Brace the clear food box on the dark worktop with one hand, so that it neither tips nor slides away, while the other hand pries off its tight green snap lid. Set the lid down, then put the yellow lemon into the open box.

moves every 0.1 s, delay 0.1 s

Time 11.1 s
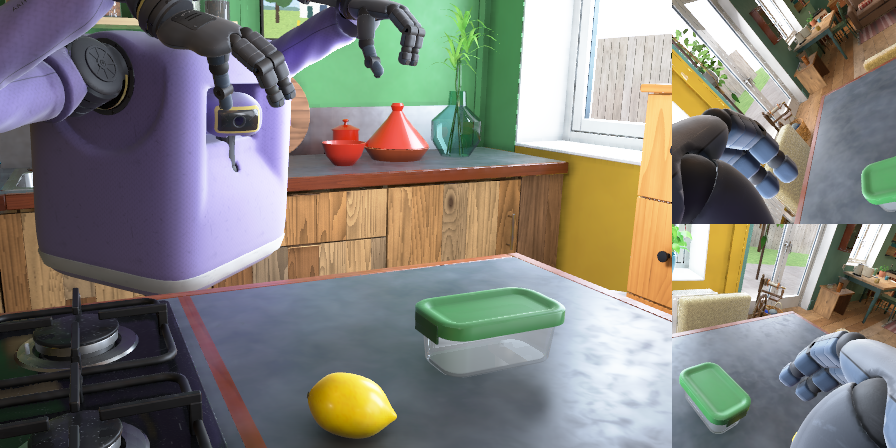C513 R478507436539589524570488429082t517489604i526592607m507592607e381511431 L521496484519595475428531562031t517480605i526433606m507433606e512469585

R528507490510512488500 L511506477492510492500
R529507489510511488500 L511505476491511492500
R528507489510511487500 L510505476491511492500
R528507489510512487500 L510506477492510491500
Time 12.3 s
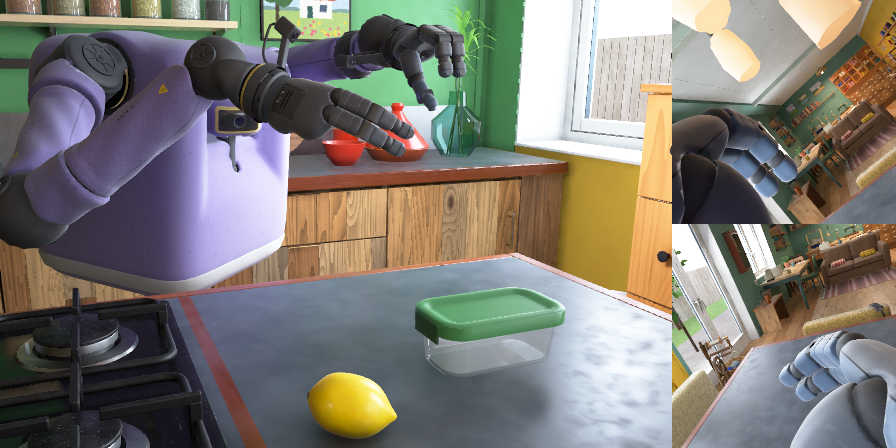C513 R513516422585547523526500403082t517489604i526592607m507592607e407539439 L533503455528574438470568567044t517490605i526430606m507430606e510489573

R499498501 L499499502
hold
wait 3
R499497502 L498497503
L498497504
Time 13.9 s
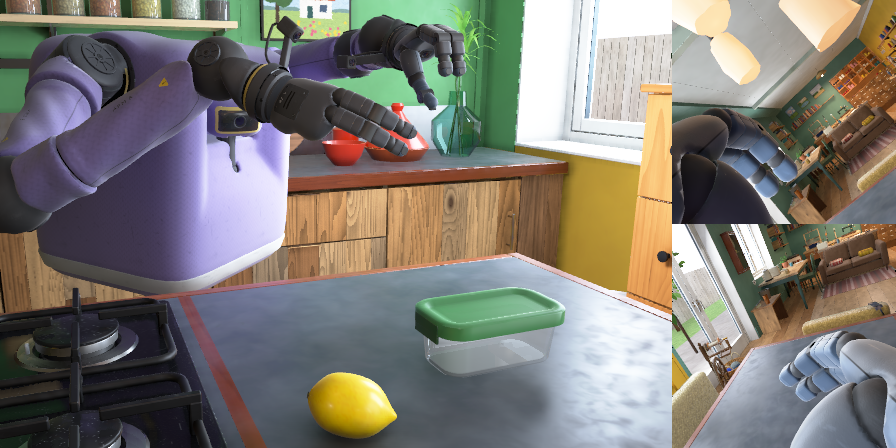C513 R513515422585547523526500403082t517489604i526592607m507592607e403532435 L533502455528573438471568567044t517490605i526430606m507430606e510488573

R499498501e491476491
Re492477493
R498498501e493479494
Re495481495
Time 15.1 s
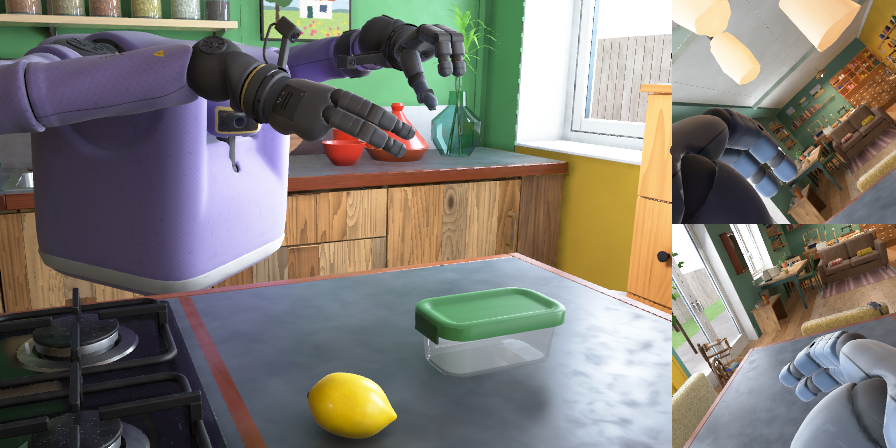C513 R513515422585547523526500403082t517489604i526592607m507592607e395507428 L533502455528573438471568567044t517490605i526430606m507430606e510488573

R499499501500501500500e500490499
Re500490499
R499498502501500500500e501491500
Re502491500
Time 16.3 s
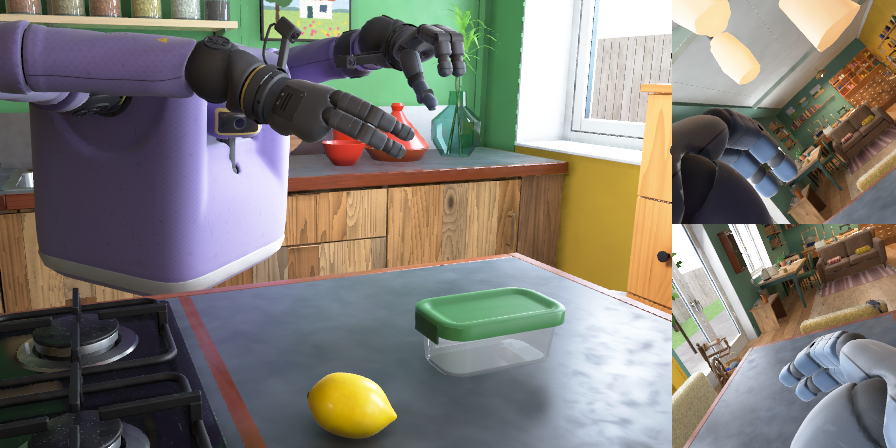C513 R513515422585547522526500403082t517489604i526592607m507592607e394493428 L533503455527573438471568567044t517490605i526430606m507430606e510488573

R499499502
hold
hold
hold
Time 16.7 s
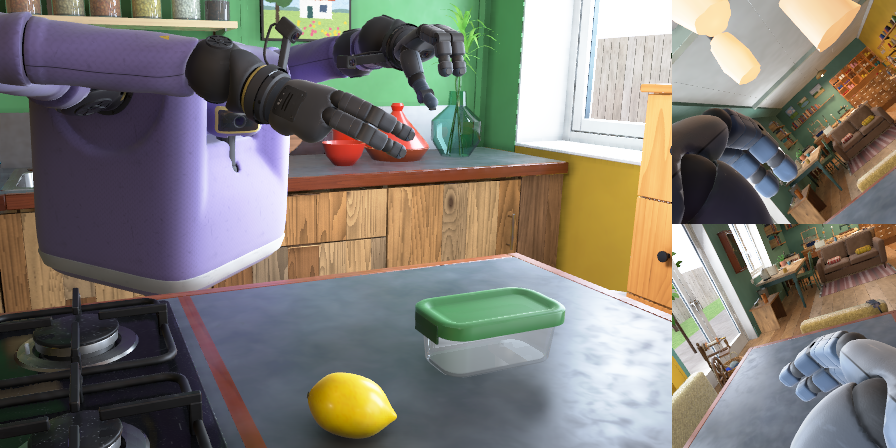C513 R513515422585547522525500403082t517489604i526592607m507592607e395491429 L533502455528573438471568567044t517490605i526430606m507430606e510488573

R499499502
R500502502e502507499 L499502502e501511498
R500507501e502518498 L500508502e503525498
R500513500e501528498 L500515502e504533497
R499517500e501530498 L500518501e504535497
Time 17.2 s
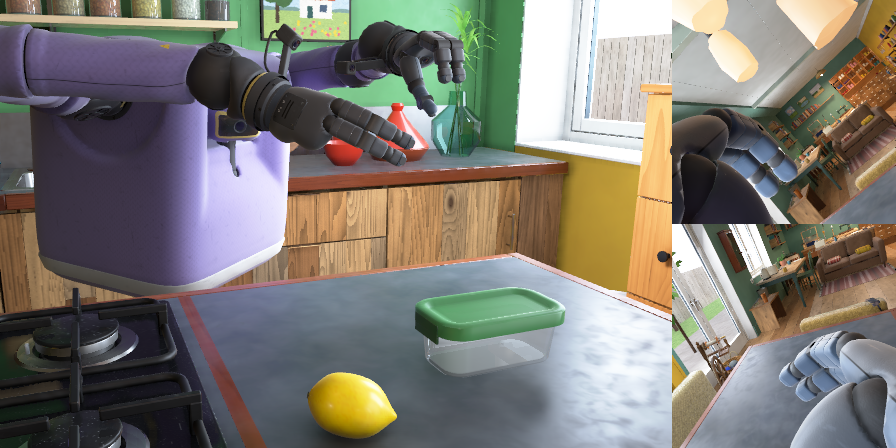C513 R514518422585547523526500403082t517489604i526592607m507592607e395494428 L533505455527573438471568567044t517490605i526430606m507430606e511493573

R499523501e502533498 L499524501e504540496
R500523502e502533498 L499525502500500501500e504540496
R500520502e502528498 L499521502e504534497
R499519502e502527498 L499519502e504532497
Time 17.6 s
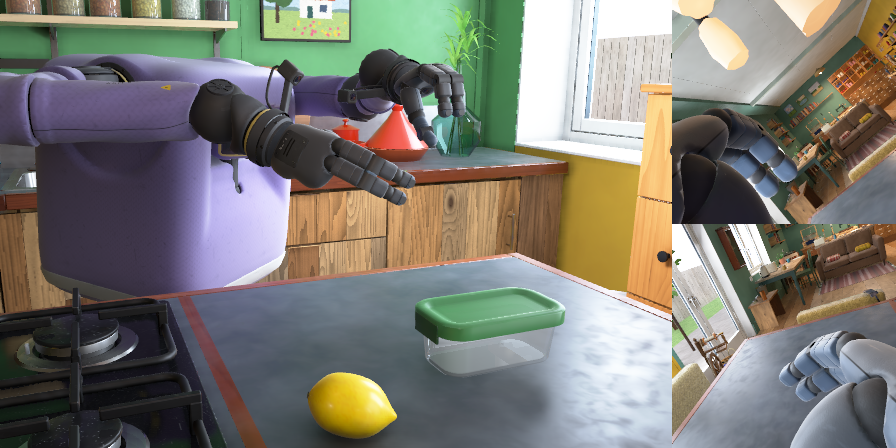C513 R514528422585547523526501403082t517489604i526592607m507592607e395508427 L534516455527574438470568567044t517490605i526430606m507430606e513510572

R499519502e502527498 L499520502e504532496
R500519502e502526498 L499519501e504530496
R500520501e503527498 L499520501e504532496
R499521501e502528498 L499521502e504534496
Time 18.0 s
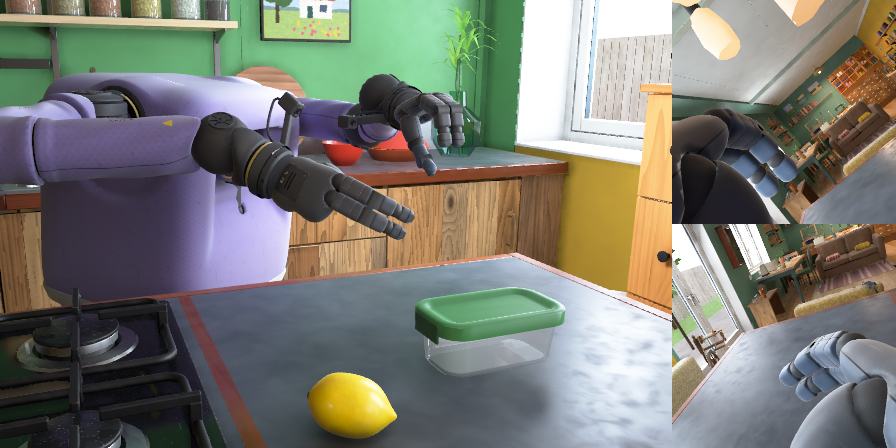C513 R514537422585547523526500403082t517489604i526592607m507592607e395519427 L534525455527574438470568567044t517490605i526430606m507430606e515523571

R499521501e502527498 L499521502e503533496
R500516502e503523498 L499517502e503528496
R499516502e503521498 L499517502e503527496
R499516502e502521498 L499517502e503527496
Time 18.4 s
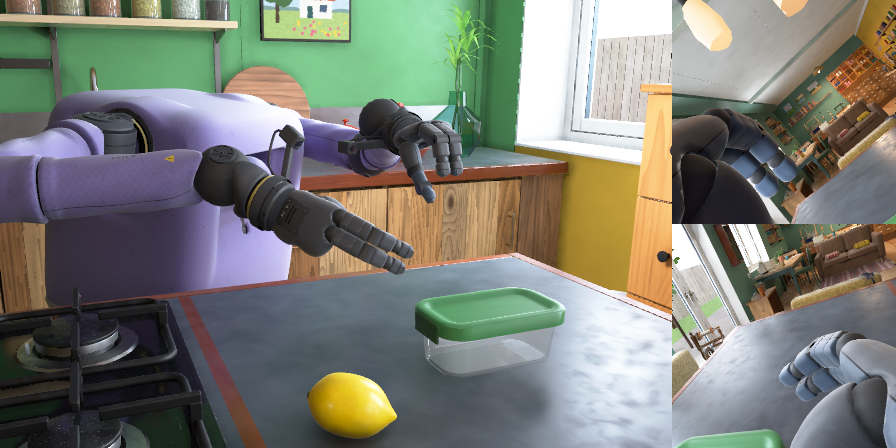C513 R514546422585547523525501403082t517489604i526592607m507592607e395530426 L534534455527573438470568567044t517490605i526430606m507430606e517537570

R499516502e503521498 L499516501e503527495
R500517501e503523498 L499517501e503529495
R500518501e503524498 L499519502e503531495
R499519502e502523498 L499519502e502532494
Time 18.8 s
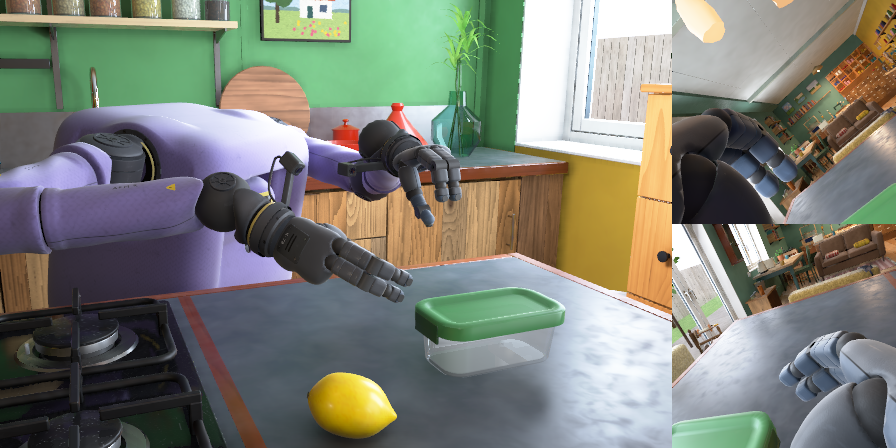C513 R514555422585547523525501403082t517489604i526592607m507592607e395539425 L534542455527574438470568567044t517490605i526430606m507430606e519549569

R498518502e502522498 L498518502e501532493
R499516502499500500500e502522498 L498516502e500532493
R499512502e503521498 L498512502e500529492
R499507502e502517498 L498508502e499524492
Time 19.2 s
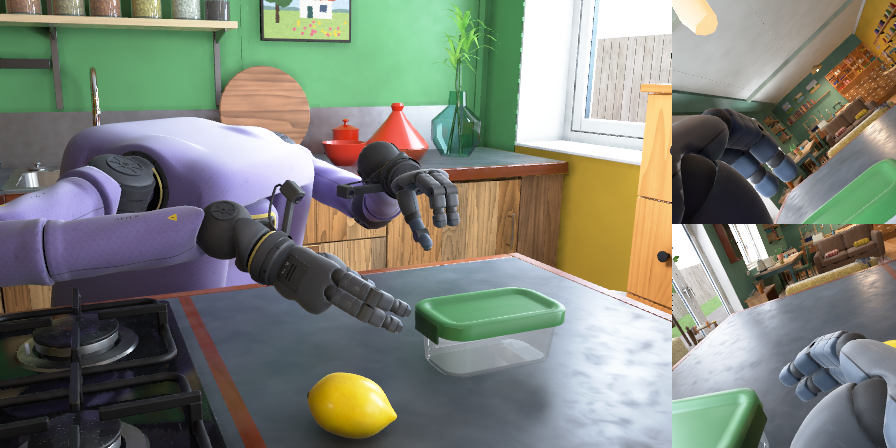C513 R514563422585547522525500403082t517489604i526592607m507592607e395549424 L534550455527573438470568567044t517490605i526430606m507430606e520563566

R498501502e501510499 L497501502500500499500e497514493
hold
hold
R500500502
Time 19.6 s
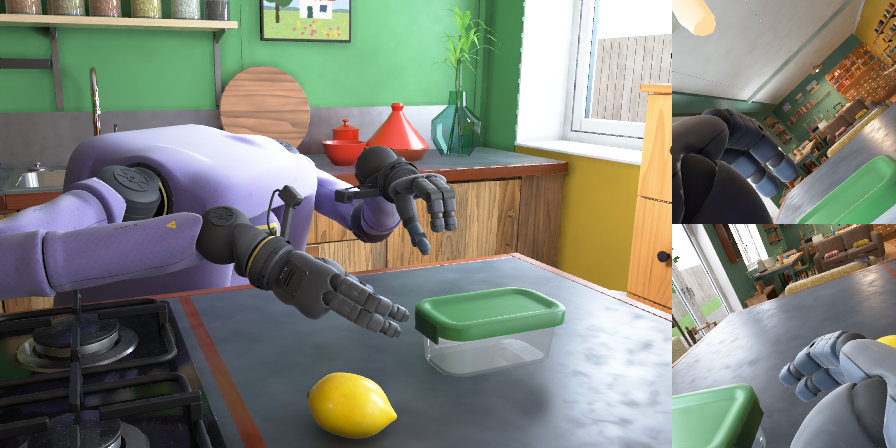C513 R513564422585547522525500403082t517489604i526592607m507592607e395553424 L533551455528573438471568567044t517490605i526430606m507430606e519570564

L501501501
hold
hold
hold
Re501498499
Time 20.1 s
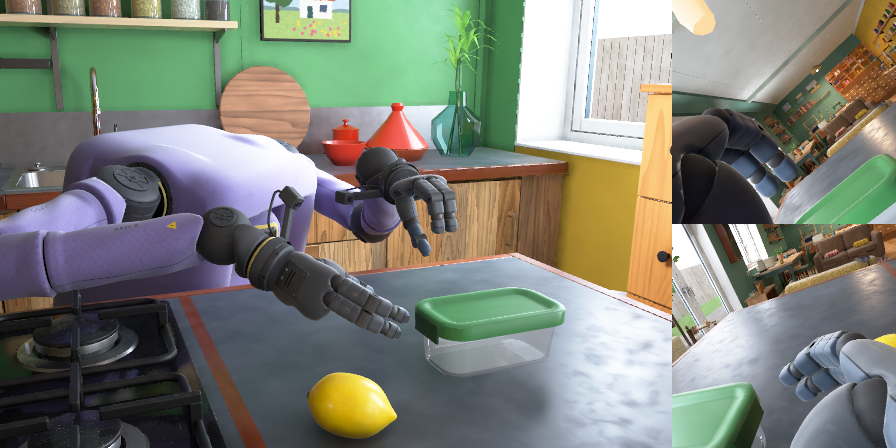C513 R513564422585547522525500403082t517489604i526592607m507592607e395553424 L533551455528573438471568567044t517490605i526430606m507430606e519570564

R499499501
Re501496499
hold
R499498501500500499500
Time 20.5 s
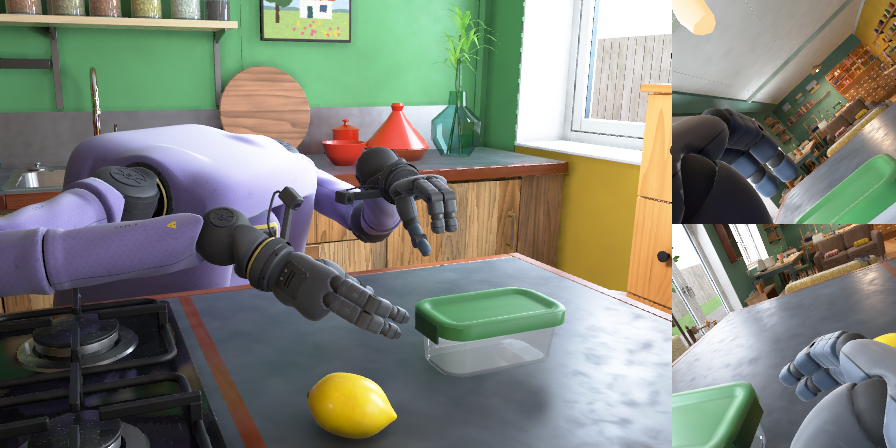C513 R513564422585547522525500403082t517489604i526592607m507592607e395551424 L533551455528573438471568567044t517490605i526430606m507430606e519570564

Re502497499
hold
hold
Re503498499
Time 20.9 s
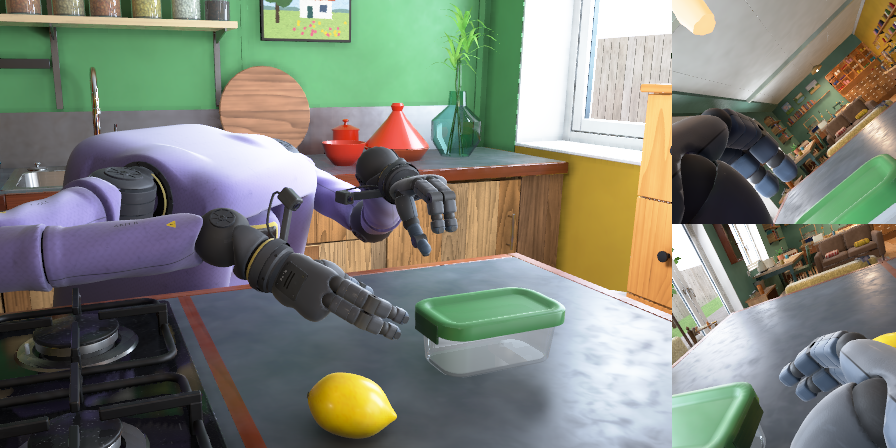C513 R513564422586547522525500403082t517489604i526592607m507592607e395550424 L533551455528573438471568567044t517490605i526430606m507430606e519570564

hold
Re502494499 Le500499500
hold
R500498501500500500500
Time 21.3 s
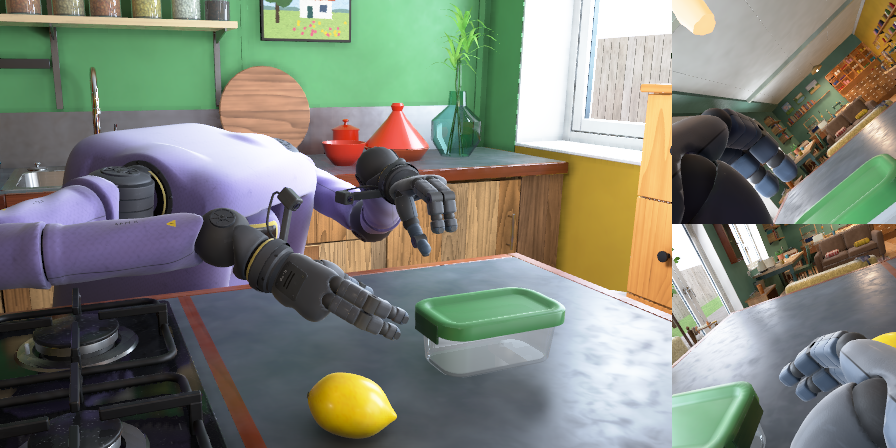C513 R513564422585547523526500403082t517489604i526592607m507592607e395549424 L533551455528573438471568567044t517490605i526430606m507430606e519570564

hold
Re502496499 Le501499499
hold
hold
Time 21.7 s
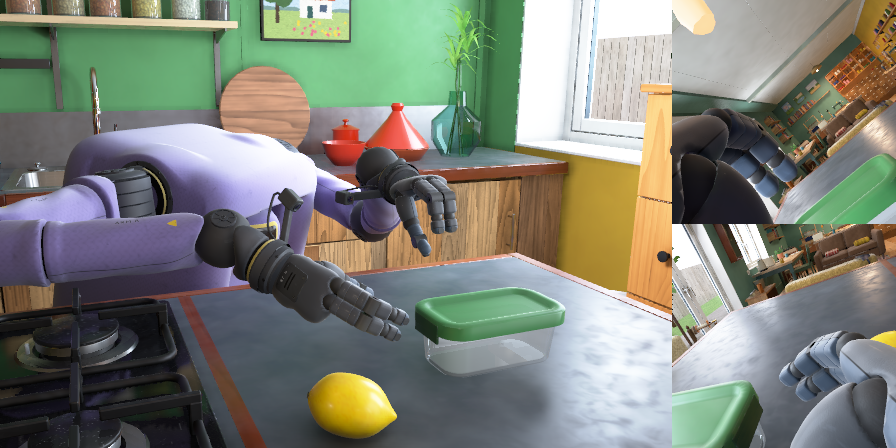C513 R513565422585547523526500403082t517489604i526592607m507592607e395548424 L533551455528573438471568567044t517490605i526430606m507430606e519570564

hold
hold
R500499501
R503502499
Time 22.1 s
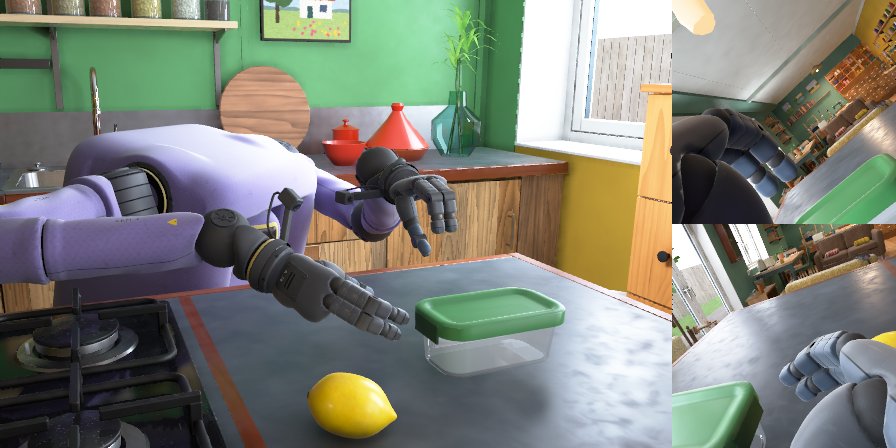C513 R513564422585547522526500403082t517489604i526592607m507592607e395547424 L533551455528573438470568567044t517490605i526430606m507430606e519570564

R507506496500499500500
R513511492500498501500
R517514490
R518515494500499501500
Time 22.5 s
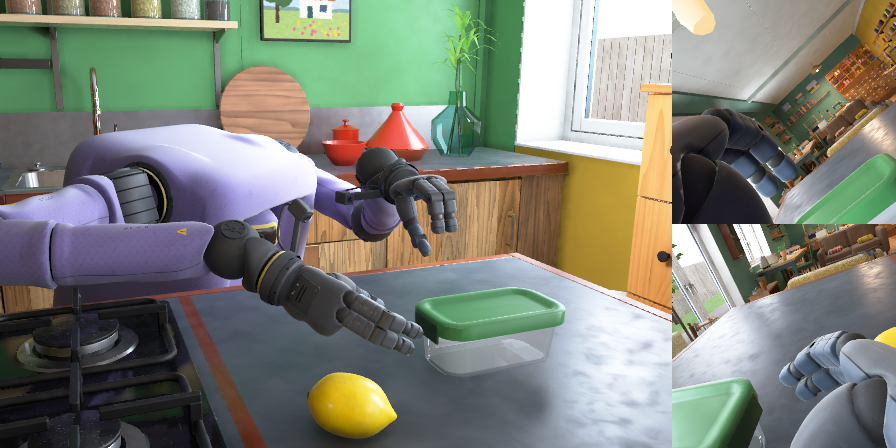C513 R518568419584548524527500404082t517489604i526592607m507592607e398547424 L533551455528573438470568567044t517490605i526430606m507430606e519570564

R517514499
R516511504
R515507507
R515504508499500500500
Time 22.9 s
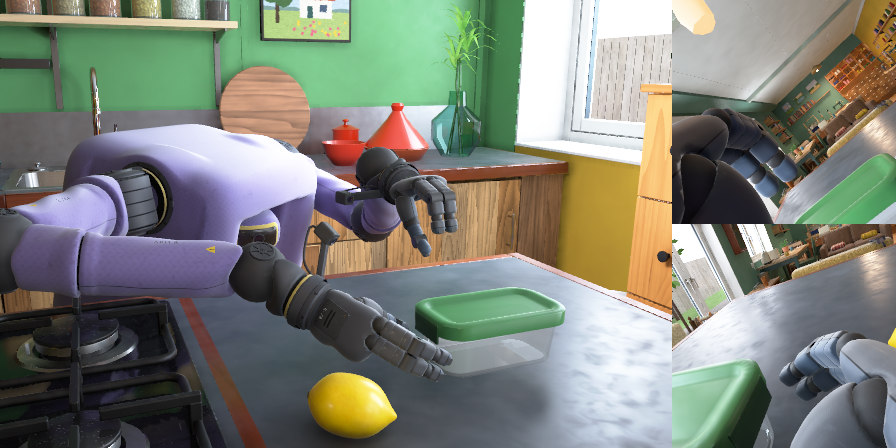C513 R525574419584548525528501404082t517489604i526592607m507592607e406547422 L533551455528573438470568567044t517490605i526430606m507430606e519570564

R516503508e520496499
R516501508
R516500508
R512501507
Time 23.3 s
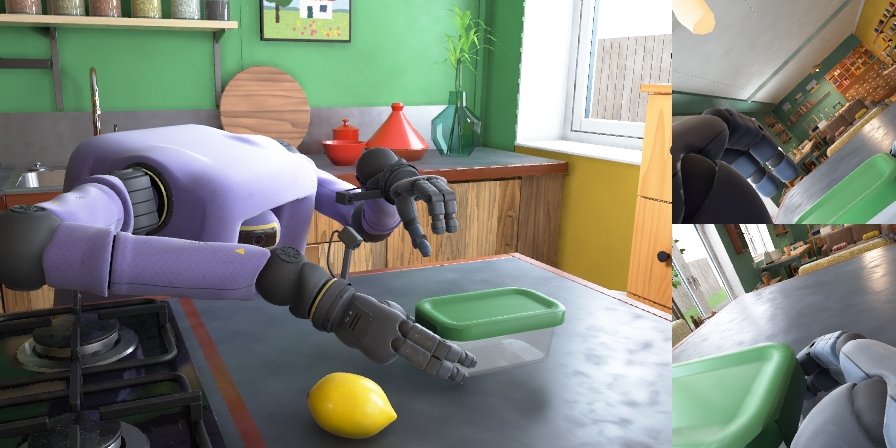C513 R532576422584548525528500404082t517489604i526592607m507592607e414546422 L533551455528573438470568567044t517490605i526430606m507430606e519570564

R508500505
R503499503
hold
hold
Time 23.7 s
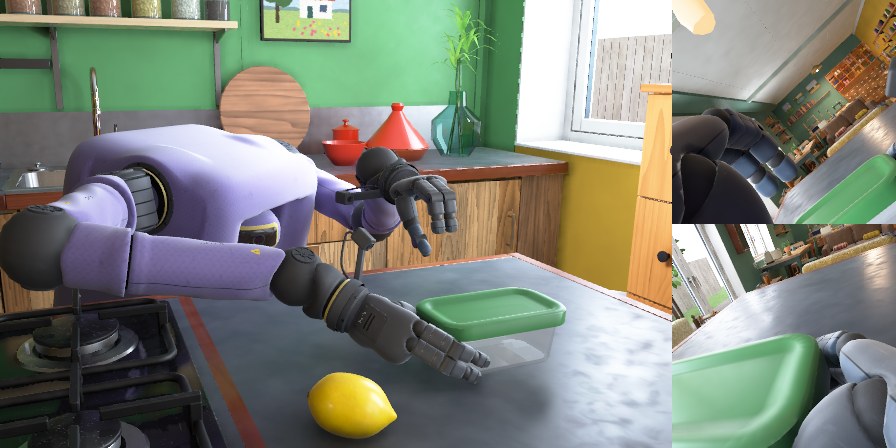C513 R535577423584548525528500404082t517489604i526592607m507592607e418546422 L533551455528573438470568567044t517490605i526430606m507430606e519570564

hold
Rt500511501i500488500m500488500
hold
Rt500512501i500488500m500488500
R500498501t500502501i500501500m500501500
Rt501518502i500490501m500496501
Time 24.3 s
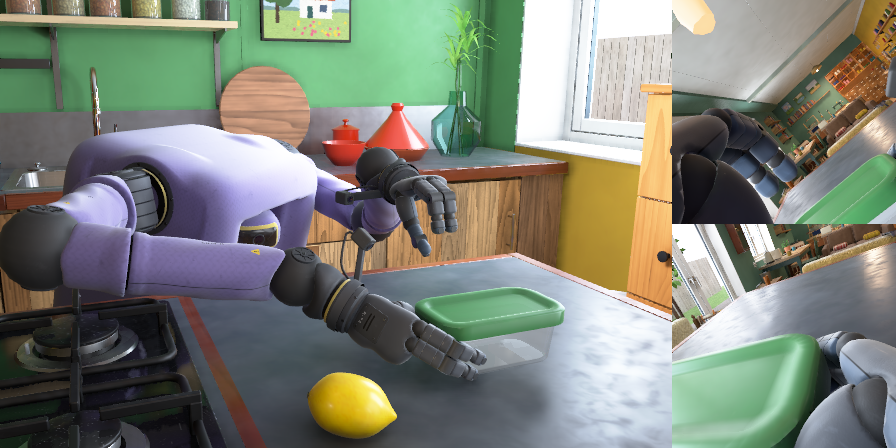C513 R535577423584548525528500404072t517496605i526584606m507584606e418546422 L533551455528573438470568567044t517490605i526430606m507430606e519570564

Rt502537499i500477499m500488501
Rt503549494i500466496m500481500
Ri500466495
Rt503546492i500465494m500480499
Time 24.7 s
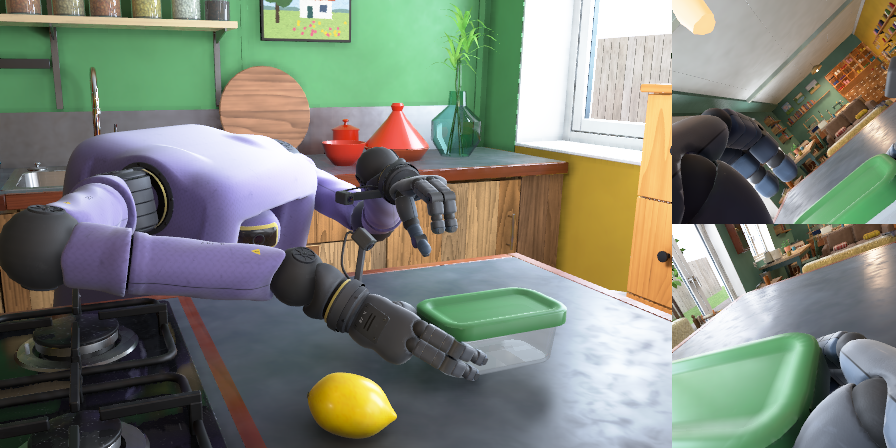C513 R535577423584548525528500404069t516499606i526585607m507585607e418546422 L533551455528573438470568567044t517490605i526430606m507430606e519570564

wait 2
R499499505 L500503499498500499500
R498499509 L501508496496499498500e498506500
R498498514 L502515493494499498500e498508501
R498498517 L503519491492499497500e496510501
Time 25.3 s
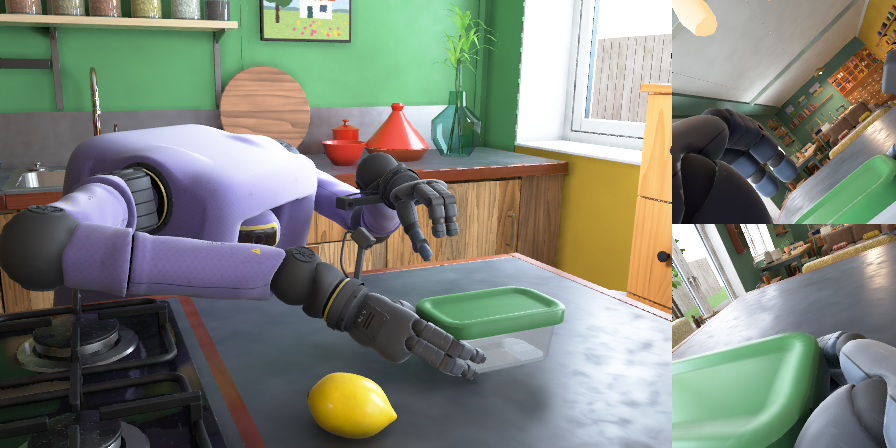C513 R535577424584548525528500404069t516500606i526585607m507585607e418546422 L533553454529571436471570565044t517490605i526430606m507430606e519571564

R499498516 L503522489491499496500e493513499
R499499512 L502522489491499495500e491513497
R499499506 L502517491493499496500e491510496
L501511494495499498500e493506496
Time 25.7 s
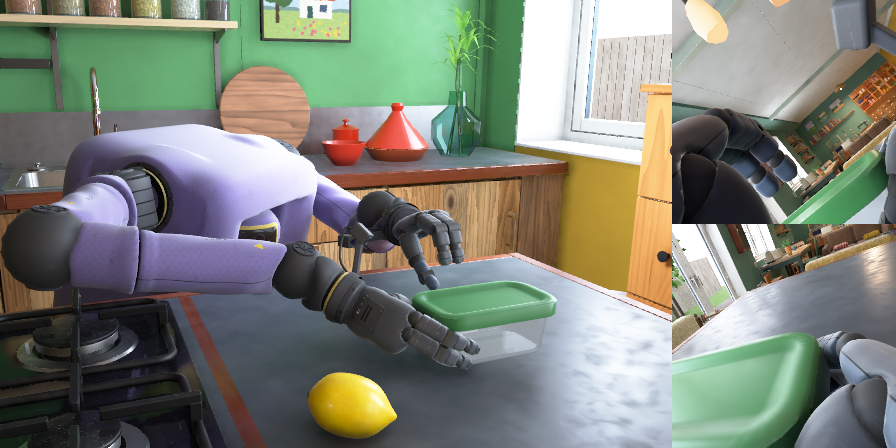C513 R535577430584548525528500404069t516500606i526585607m507585607e419546422 L535562448534561428474579555044t517490605i526430606m507430606e517576565

L501506495497500499500e495501495
L502502494498500499500e496497494
L503500492498500499500e494494492
L504501491498500499500e492493490
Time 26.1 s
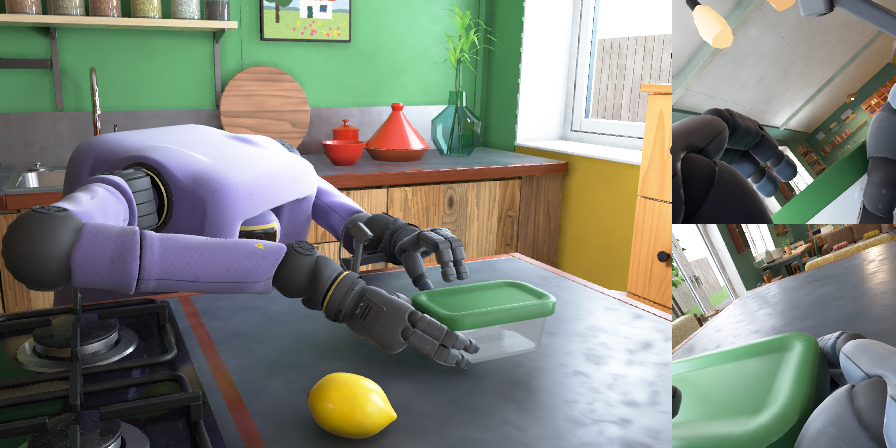C513 R535577430584548525528500404069t516500606i526585607m507585607e419546422 L536566445535557425475582551044t517490605i526430606m507430606e514578563

L504500492498500499500e492492490
L503500493e494491491
Rt504545492 L502499495e496491492
L502498497e497492494
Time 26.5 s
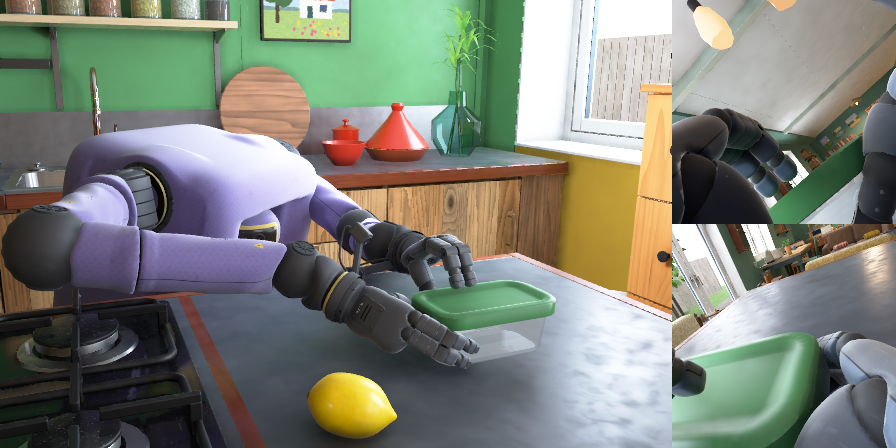C513 R535577430584548525528500404069t516500606i526585607m507585607e419546422 L538567441536554424477584549044t517490605i526430606m507430606e512575559

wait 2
Lt500499501
hold
Lt500498501
hold
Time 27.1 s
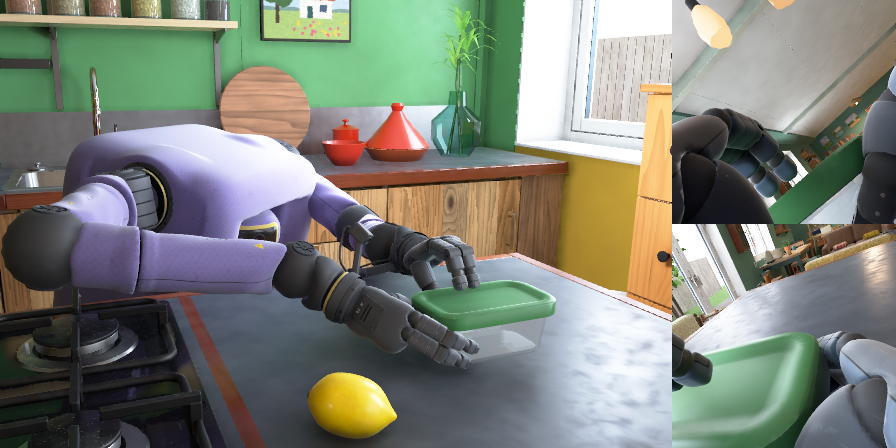C513 R535577430584548525528500404069t517500606i526584607m507584607e419546422 L538567439536554424476584549045t517491606i526430606m507430606e511573558

Lt500499500i500505500m500505500
L499498502500500500500t500500499
R499499502 L499498502501500500500i500505500m500505500e504493500
R499500502 L499497502501500501500i500505500m500505500e505490500
L500497503501500501500t501493500i500504499m500501500e504491500
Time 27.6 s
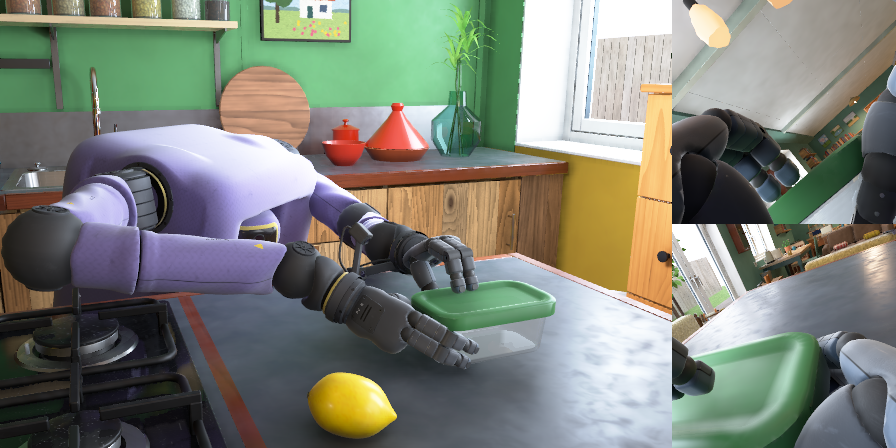C513 R535577430584548525528500404069t517500606i526584607m507584607e419546422 L538567440536555425476583550040t517491605i526435606m507435606e512572559

R499501502 L499498503502500501500e503493500
R500502501 L499496503t500491500i500503499m500501500e504491500
R499503501 L499493502502500501500i500504500m500502500e504488499
R499504502 L500491501t500494499i500504499e503486498
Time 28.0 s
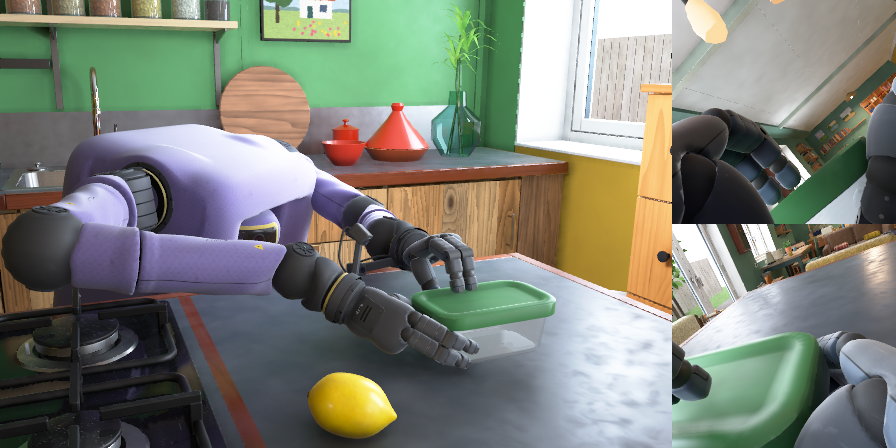C513 R535577430584548525528500404069t517499606i526584607m507584607e419546422 L538566440535558426475582552032t517486605i526437606m507437606e515568559

R499505502 L500491501t500494499i500504499m500502500e502487498
L500490501501500500500t501493499i500504499m500502500e502488498
R500506502 L499489501t501491499i500504499e502488498
R500506502 L499490502t501489499i500504499m500501500e502489498
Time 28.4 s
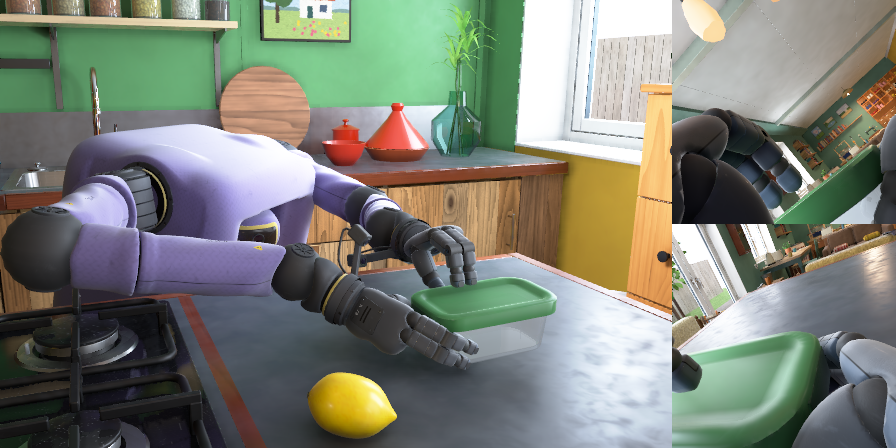C513 R535577430585547524528500404069t520499606i526584607m507584607e419546422 L538564440535560427474580554030t517486605i526441606m507441606e516563559

L499494502t500495500i500496501m500496501e500494499
Lt500494500i500496501m500496501e499497498
Rt498546493 Lt500492500
Lt500490499
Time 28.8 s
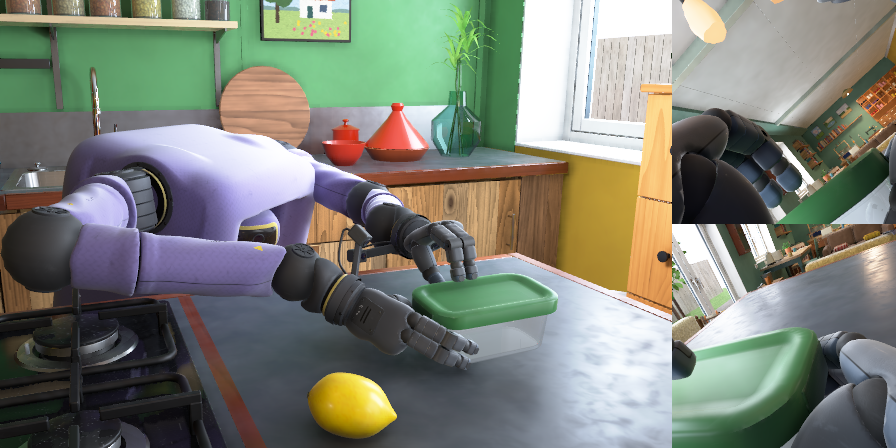C513 R535577430585547525528500404069t521499606i526584607m507584607e419546422 L538562440534559427474580554033t517488606i526439606m507439606e517561559

L499498502t500489499
Rt497546493 L499501504t500488499
Lt501487498
L499498504t501487498e503494501
L498494503e503489500
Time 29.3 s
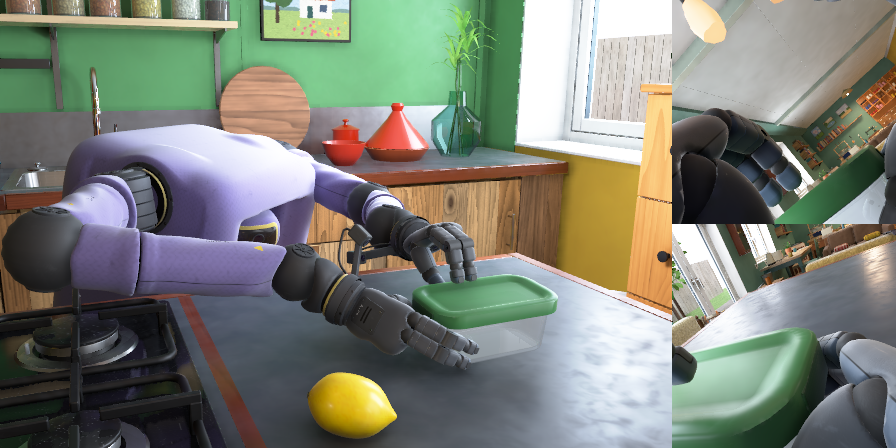C513 R535577430585547524528500404069t520499606i526584607m507584607e419546422 L538563440534559427475580554031t517485606i526438606m507438606e517562560

Rt497546493 L499490502t500488498e501488499
L499491502
Lt501487497
hold
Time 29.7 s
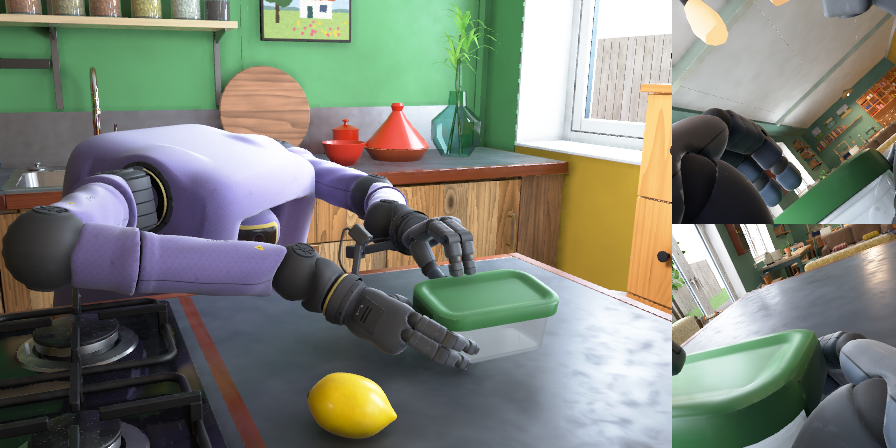C513 R535577430585547524528500404069t519499606i526584607m507584607e420546422 L538561441534559427475580554029t516483606i526438606m507438606e519558561

hold
L501500499
Rt497546493m501481500 Lt502492499
Lt503492499
L501499500t502498500i500505500m500505500
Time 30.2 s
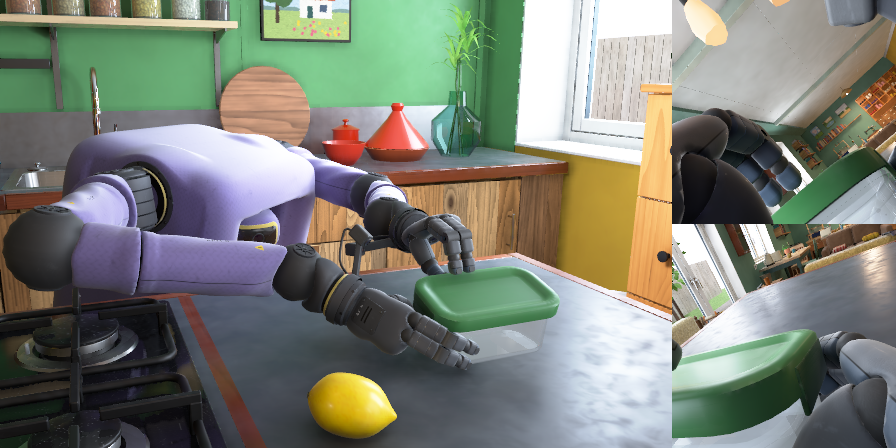C513 R535577430585547524527499404069t518499606i526584607m507584607e420546422 L537561441534560428475580554026t516480605i526438606m507438606e519557561

L501498500497500499500t501500500
L501497501495500498500t501500500i500505500m500505500e499506499
L500499501494499497500i500505500m500505500
L500499501494499497500t501498500i500505500m500505500e498507499
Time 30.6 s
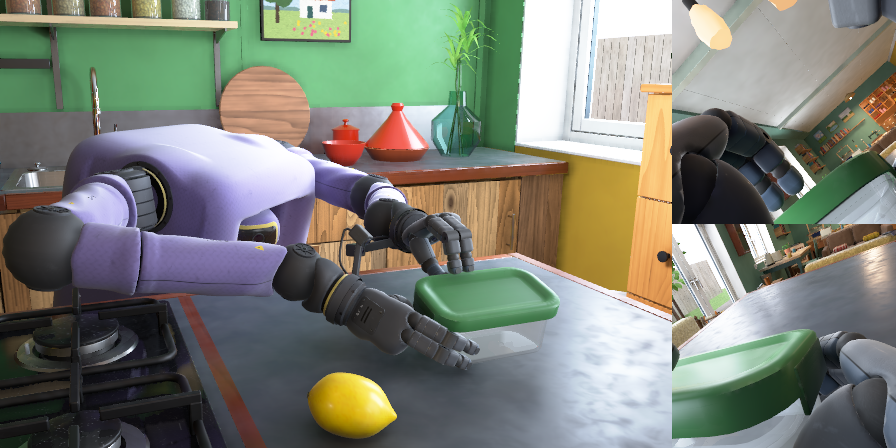C513 R535577430585547524528500404069t518499606i526584607m507584607e420546422 L538560441535557426476582552025t516483606i526443606m507443606e519558561

L500501501494500498500t501498500i500505500m500505500
L500501501495500498500i500505500m500505500e498506499
L500502501496500498500i500505500m500505500
Li500505500m500505500e498502498
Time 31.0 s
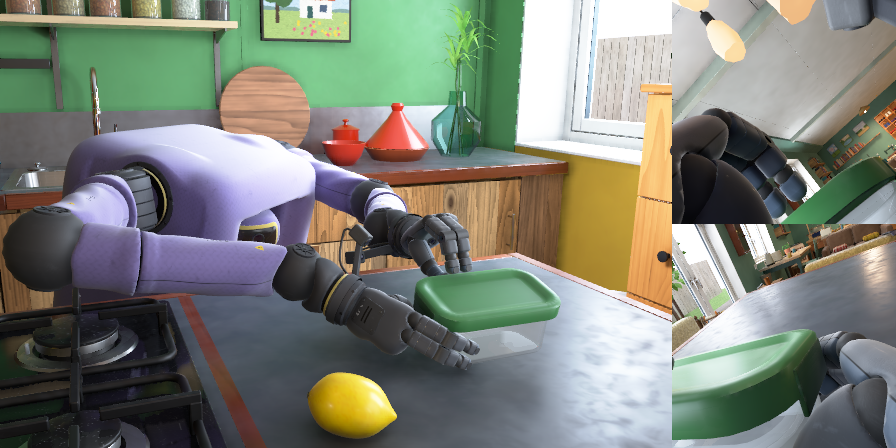C513 R535577430585548524528500404069t518499606i526584607m507584607e420546422 L537559441537550422478587545021t516486606i526448606m507448606e519560561

L501502500498500499500i500505500m500505500
Rt497545492m501481499 L501501500t501495500i500501500m500501500e498499498
Lt501489499i500502499m500501499
L501500499498500500500t502485498i500505498m500502499
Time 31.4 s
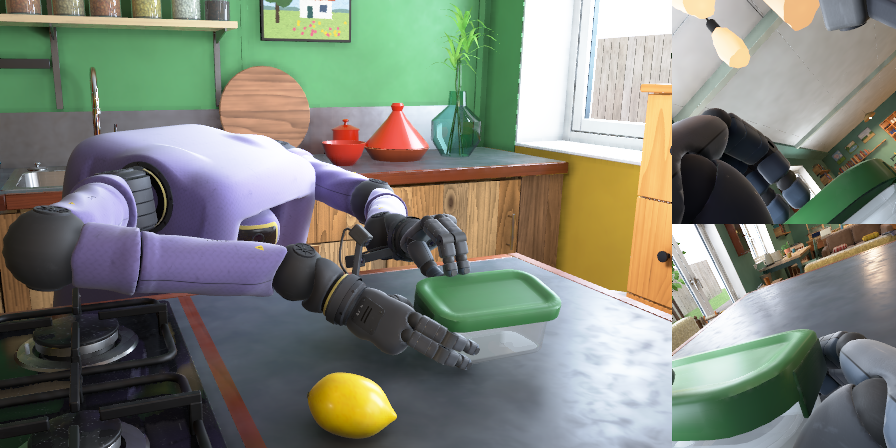C513 R535577430585548524528500404069t518499606i526584607m507584607e420546422 L537559442538547420480588543016t516486606i526454607m507454607e519560561

L501499499497499499500t502481496i500508496m500505498
Rt496545493m501480500 L501497499496499498500e496503496
L501494498495500497500t502480496i500507497
L502490498495500498500t502486498i500503499m500501500
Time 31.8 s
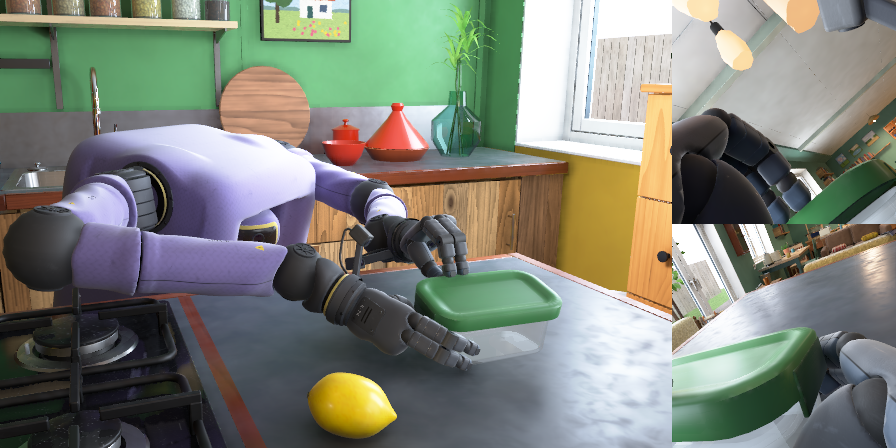C513 R535577430585547524527500404069t518500606i526585606m507585606e420546422 L537559441538545419481589540012t515484606i526456605m507456605e519560561

L501489499t502491499
L500490500
hold
hold
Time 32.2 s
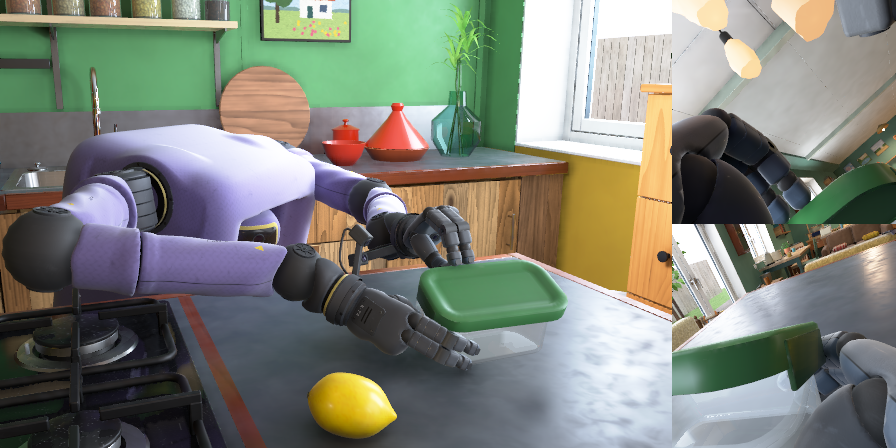C513 R535577430585547524528500404069t517500606i526585606m507585606e420546422 L538555440539541417482591537010t515480606i526454607m507454607e518560560

hold
L498496504
L498494505
L498492506t501494499i500503499m500501500
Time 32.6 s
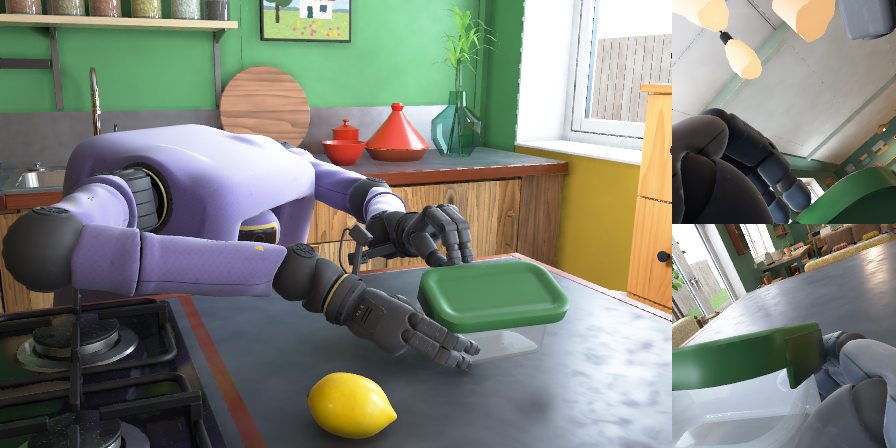C513 R535577430585547524528500404069t517500606i526585606m507585606e420546422 L538555440539541417482591537003t516476605i526457605m507457605e518559560

L498493506t500495499i500503499m500501500
L499495505t500498501i500498502m500498502
Lt499499502
Lt500498501
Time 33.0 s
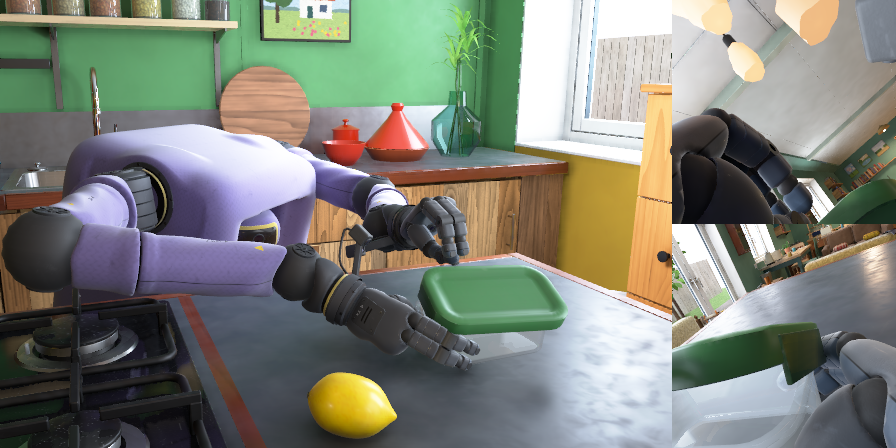C513 R535577430585547524528500404069t517500606i526585606m507585606e420546422 L537552442539541417482591537000t517470604i526459605m507459605e520558562

R500498501500500500500 Lt500496500
Lt500494500
R499499501
hold
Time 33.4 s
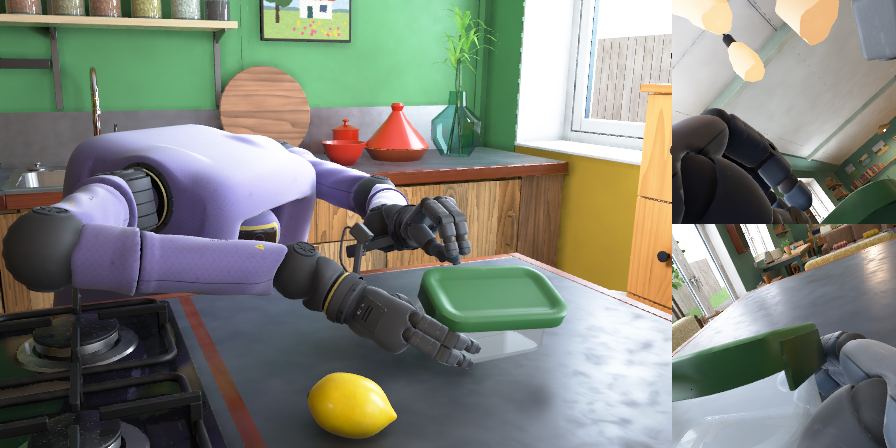C513 R535577430585547525528501404069t514500606i526584606m507585606e420546422 L538553442539541417482591537000t517468605i526456607m507456607e520558562

Lt500496498i500503498m500502499
Lt501493497i500505497m500503498
Rt501544493m501480500 Lt501491496i500507496m500504498
Li500506497
L500499503500501500500t500495498i500503498m500501499
L502501504500503501500t500503500i500495500m500493501
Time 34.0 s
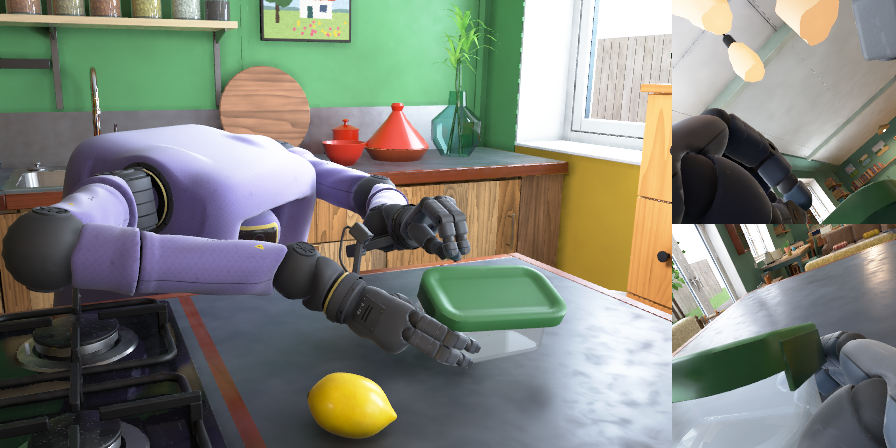C513 R535577430585547525528500404069t514500605i526585606m507585606e419546422 L537552442539541417482591537000t517464605i526457606m507457606e520558562

L504502505499505501500t500513501i500485501m500486501e504500505
Rt502544493 L505503506499506502500t500517501i500482501m500482501e505501506
L505504507499507502500e506502506
L505505507499508502500e505505506
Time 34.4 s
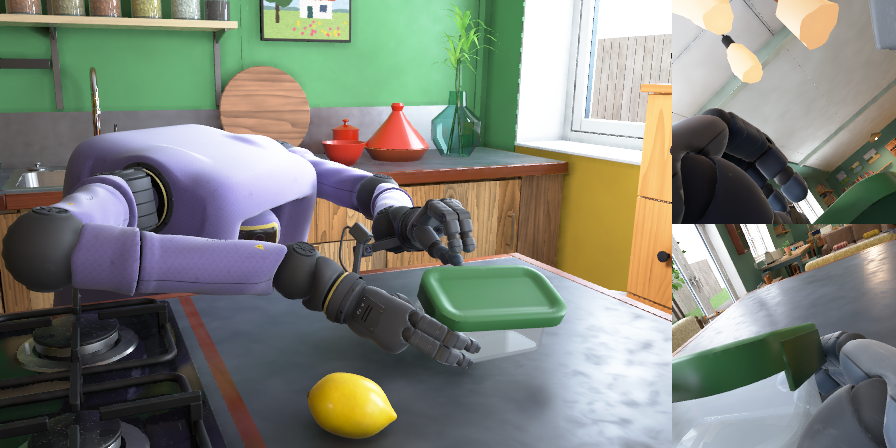C513 R535577430585547525528500404069t514500605i526585606m507585606e419546422 L539554443533541415483591537012t517473606i526446607m507446607e522558564

L505504506499508502500e503506504
R499500501 L504504504500506502500e499508501
Rt503544493 L504504501500504501500e497507498
L502502498e494504494
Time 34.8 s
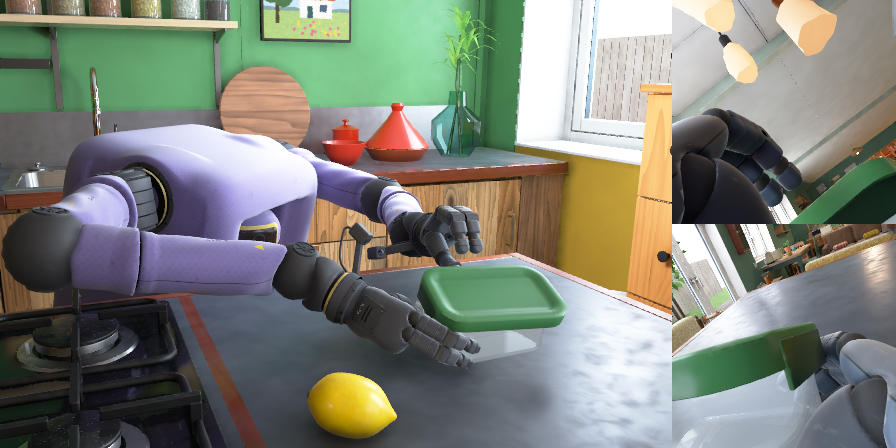C513 R535577430585547525528500404069t515500606i526584606m507585606e419546422 L541556444523541411484591538028t517481606i526438607m507438607e524560566

L501502496e493501492
L499500496e491500491
L500501496e491500491
L500500497e492501492
